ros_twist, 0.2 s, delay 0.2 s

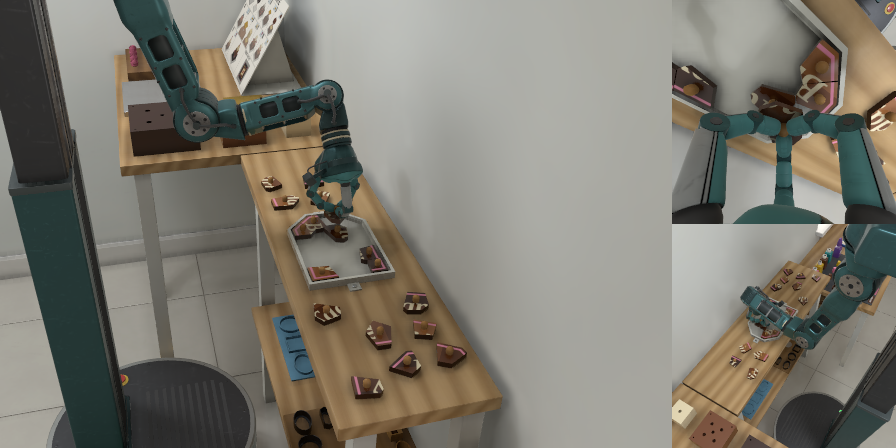R 449 -108 50, 0 1 -100, -9 100 1, 8, tips 0 -13 135, 11 6 135, -10 6 136. Base. Camera 80 -1349 856, 24 81 -54, 96 -27 3

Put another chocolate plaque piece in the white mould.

twist: {linear: {x: -0.029, y: -0.091, z: -0.047}, angular: {x: 0.02, y: -0.01, z: -0.30}}
gripper: {position: 0.000}
thumb: {thumb_x: 0.000, thumb_y: 0.000, thumb_z: 0.000}
index: {index_x: 0.000, index_y: 0.000, index_z: 0.000}
middle: {middle_x: -0.005, middle_y: 0.000, middle_z: 0.000}
cmd_vel: {linear: {x: 0.000, y: 0.000}, angular: {z: 0.00}}
